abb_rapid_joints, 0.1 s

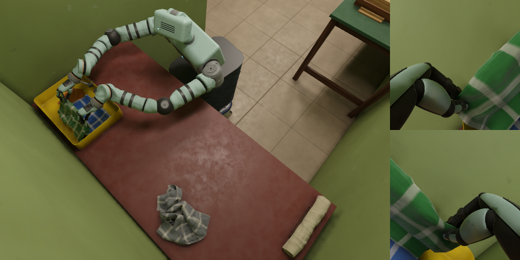R joints 98 48 -52 68 49 -55 62, 843 -159 131, 53 5 -85, 84 9 53, 1, tips 12 28 105, 19 40 105, 5 42 106. L joints 105 24 -53 57 36 -79 86, 825 17 130, 53 6 -85, -84 -9 -53, 0, tips 14 -27 105, 18 -39 105, 6 -40 106. Torso joints 74. Base. Camera 697 757 1178, -26 -31 -91, -79 61 1
T_ROB_R: MoveAbsJ [97.7,47.6,-52.2,68.2,48.7,-55.0,61.6], vmax, fine, tool0;
T_ROB_R: g_MoveTo 0.5;
T_ROB_R: Set_thumb [12.3,28.2,105.3];
T_ROB_R: Set_index [19.2,40.4,105.0];
T_ROB_R: Set_middle [4.5,42.2,106.5];
T_ROB_L: MoveAbsJ [105.1,23.8,-52.5,57.4,35.7,-79.1,86.4], vmax, fine, tool0;
T_ROB_L: g_MoveTo 0.2;
T_ROB_L: Set_thumb [13.8,-26.6,105.1];
T_ROB_L: Set_index [17.8,-39.3,104.6];
T_ROB_L: Set_middle [6.3,-39.5,106.2];
Set_torso [74.3];
Set_base [0.0,0.0,0.0];

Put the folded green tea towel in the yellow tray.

T_ROB_R: MoveAbsJ [96.8,49.7,-51.9,72.7,54.1,-60.7,62.5], vmax, fine, tool0;
T_ROB_R: g_MoveTo 0.0;
T_ROB_R: Set_thumb [14.6,50.6,97.3];
T_ROB_R: Set_index [15.7,27.5,99.0];
T_ROB_R: Set_middle [4.3,34.2,102.1];
T_ROB_L: MoveAbsJ [103.4,24.0,-50.0,61.7,40.5,-85.9,86.8], vmax, fine, tool0;
T_ROB_L: g_MoveTo 0.0;
T_ROB_L: Set_thumb [14.4,-47.6,97.9];
T_ROB_L: Set_index [15.9,-27.2,99.5];
T_ROB_L: Set_middle [4.1,-31.7,101.8];
Set_base [0.1,-0.2,0.0];
